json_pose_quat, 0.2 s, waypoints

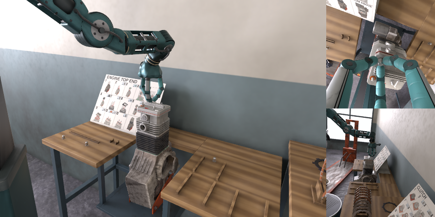R 344 -477 244, 2 -5 -100, -88 -48 1, 12, tips 0 -16 152, 12 7 151, -11 6 151. Base. Camera -464 -230 485, 89 -33 -32, -34 -94 4
{"arm": {"position": [0.344, -0.477, 0.244], "rotation": [0.017, 0.861, -0.508, 0.019], "gripper": 0.012, "thumb": [0.000, -0.016, 0.152], "index": [0.012, 0.007, 0.151], "middle": [-0.011, 0.006, 0.151]}, "base": [0.000, 0.000, 0.000]}

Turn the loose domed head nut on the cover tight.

{"arm": {"position": [0.344, -0.477, 0.245], "rotation": [0.051, 0.960, -0.271, 0.046], "gripper": 0.011, "thumb": [0.000, -0.015, 0.152], "index": [0.011, 0.007, 0.151]}}
